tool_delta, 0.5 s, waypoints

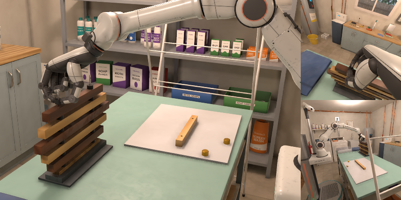R -273 409 1061, -13 94 -32, -93 0 37, 6, tips 25 46 155, 26 84 157, 9 63 92, -14 60 83, -31 58 75. Base. Camera 664, 1 34 94, 100 -2 0

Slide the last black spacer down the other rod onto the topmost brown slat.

R496500510499500500499t499500500i500499500m500500499r500500499l501500500 B500500500
